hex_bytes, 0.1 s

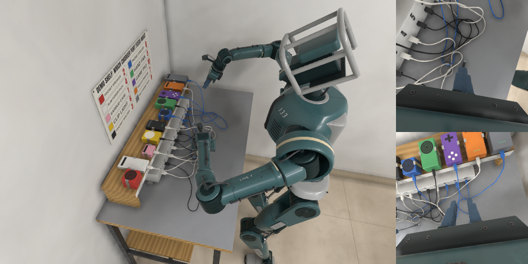R 35 824 1192, -45 88 11, 24 0 97, 24. L 18 961 836, 2 87 50, 100 0 -4, 0. Base. Camera 1060, -1 71 71, 100 1 0

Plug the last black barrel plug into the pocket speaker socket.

800800800800800800C717E08228C47EE7F0819FFF800800800
